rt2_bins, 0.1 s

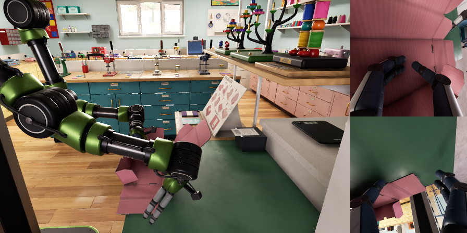R 607 -228 31, -44 11 -89, -44 -89 11, 106, tips 0 -60 147, 12 63 146, -12 63 147. L 545 16 28, 34 -52 -78, -25 -85 45, 12, tips 0 15 146, 12 -14 147, -12 -14 146. Base. Camera 643 -750 514, 2 94 -35, 100 -3 -1

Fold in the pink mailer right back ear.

0 121 129 131 125 123 127 32 128 128 128 128 128 128 128 128 128 128 128 128 128 128 128 188 128 128 128 128 128 128 128 128 128 128 128 128
